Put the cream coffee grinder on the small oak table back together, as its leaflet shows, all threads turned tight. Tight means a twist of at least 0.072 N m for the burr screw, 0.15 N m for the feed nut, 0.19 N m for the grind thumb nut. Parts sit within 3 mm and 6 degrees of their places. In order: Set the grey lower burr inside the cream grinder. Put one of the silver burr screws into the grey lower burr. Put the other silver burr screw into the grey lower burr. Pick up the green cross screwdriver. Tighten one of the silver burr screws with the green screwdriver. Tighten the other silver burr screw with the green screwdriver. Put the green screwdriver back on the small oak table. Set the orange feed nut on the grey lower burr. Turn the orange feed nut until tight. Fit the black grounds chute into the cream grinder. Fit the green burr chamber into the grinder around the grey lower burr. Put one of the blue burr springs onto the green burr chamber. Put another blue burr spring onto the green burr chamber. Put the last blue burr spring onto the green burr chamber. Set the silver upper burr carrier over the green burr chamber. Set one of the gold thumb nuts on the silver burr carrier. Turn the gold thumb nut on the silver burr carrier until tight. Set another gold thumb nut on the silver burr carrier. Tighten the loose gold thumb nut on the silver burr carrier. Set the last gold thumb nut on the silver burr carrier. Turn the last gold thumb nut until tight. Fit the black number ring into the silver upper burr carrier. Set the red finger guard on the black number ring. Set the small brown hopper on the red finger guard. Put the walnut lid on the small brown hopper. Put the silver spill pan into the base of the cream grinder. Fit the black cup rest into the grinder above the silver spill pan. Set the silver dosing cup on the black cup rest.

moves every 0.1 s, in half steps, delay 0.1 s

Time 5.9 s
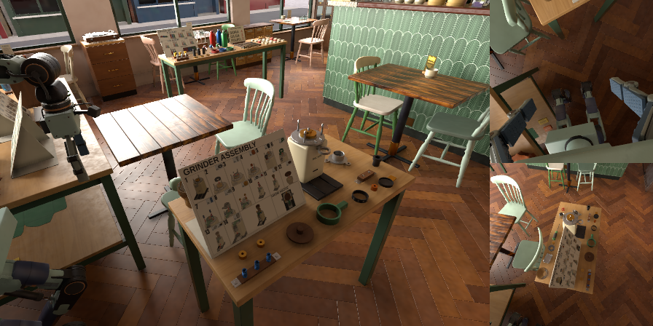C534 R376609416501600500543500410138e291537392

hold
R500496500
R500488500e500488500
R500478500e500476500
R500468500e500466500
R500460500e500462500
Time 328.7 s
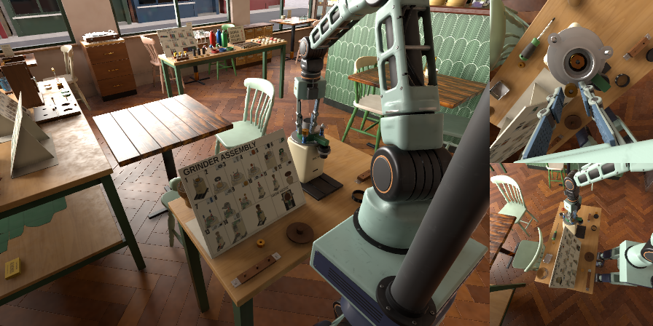C534 R549616480501600500599499515033e569502407

R498500499500560500500
R498500499500598500500
R502500501500614500500
R502500501500616500500
R502500501500614500500
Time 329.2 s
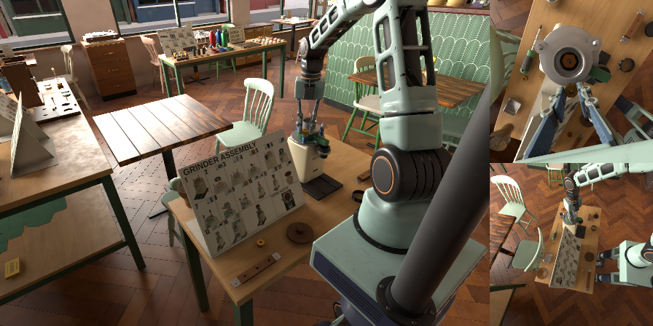C534 R548616480500600499594500466025e566502406

R502500501500608500500
R502500501500586500510
R503500499500516500508
R501500498500442500500
R500500500501402498500e525500504
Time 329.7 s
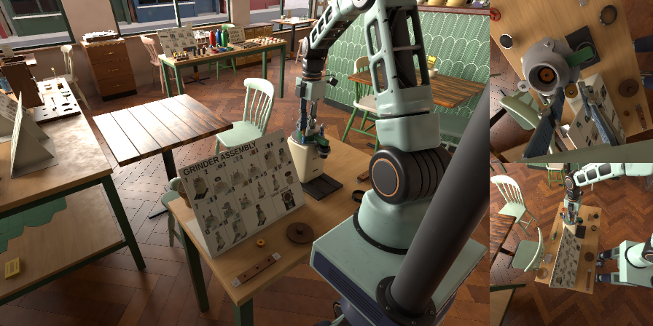C534 R549616480499600499547500412033e561502405

R499500502501388498500
R500500500500384500500
R498500499500386500500
R500500500500392500500
R500500500500416500480
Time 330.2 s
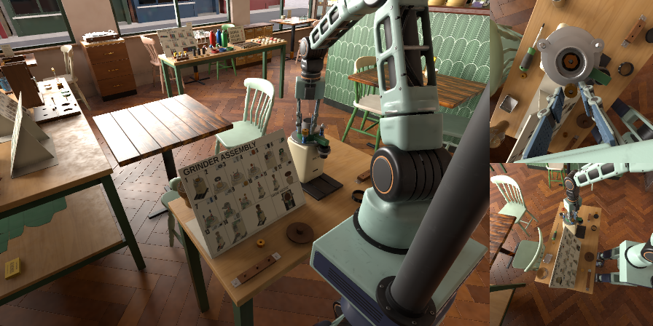C534 R549616480500600500600500494033e568502406

R500500500500486500500
R500500500500558500500
R500500500500598500500
R500500500500612500500
R502500501500616500500
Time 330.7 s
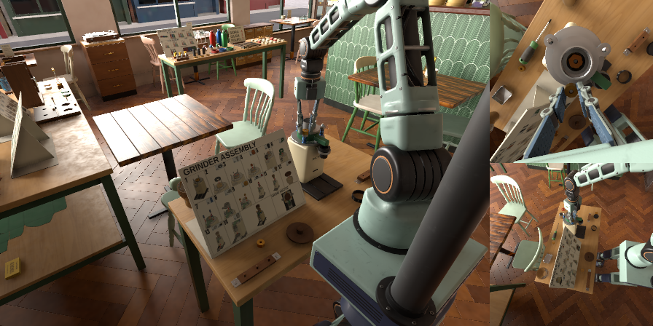C534 R549616480500600500599500488024e567502406

R502500501500616500500
R502500501500606500500e486500497
R502500501500584500510
R503500499500514500508
R501500498500442500500
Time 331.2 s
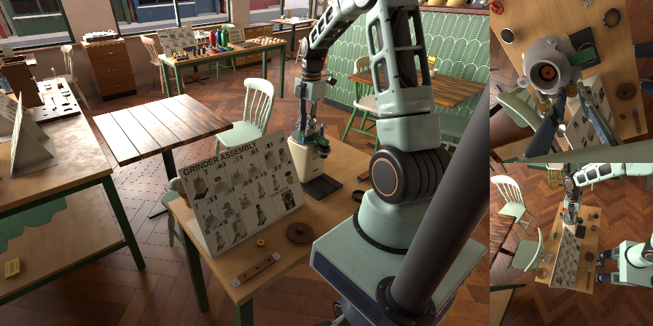C534 R548616480499600500543500410024e562502405

R500500500500402500500
R500500500500388500500
R500500500500384500500
R498500499500386500500
R498500499500394500500
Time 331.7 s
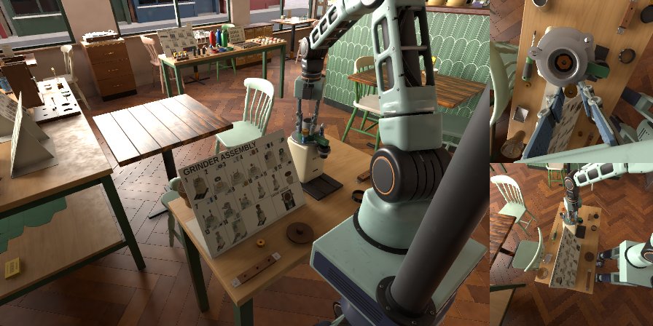C534 R549616480500600499596500472032e566502406

R500500500500416500481
R500500500500486500500
R500500500500560500500
R500500500500598500500e486498497
R500500500500612500500
